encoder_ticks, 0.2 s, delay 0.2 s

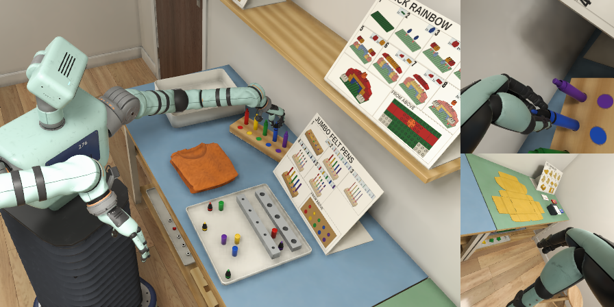R joints 139 71 -104 115 -110 81 -131, 478 -144 1187, 0 0 -100, 100 0 0, 81, tips 13 -10 103, 18 89 104, 3 90 105. L joints -2 62 33 75 57 -76 44, 352 765 904, -2 13 -99, -63 -77 -9, 7, tips 11 -30 106, 19 -52 106, 2 -48 105. Torso joints 245. Base. Camera 1005 -553 2064, -41 62 -67, 81 58 5
3625,2852,867,3352,800,2967,553,81,13,-10,103,18,89,104,3,90,105,2029,2749,2419,2903,2695,1180,2547,7,11,-30,106,19,-52,106,2,-48,105,245,0,0,2048

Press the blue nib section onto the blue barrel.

3625,2852,867,3352,800,2967,553,81,13,-10,103,18,89,104,3,90,105,2030,2748,2418,2902,2693,1182,2547,18,11,-23,105,19,-58,106,2,-54,105,245,0,0,2048
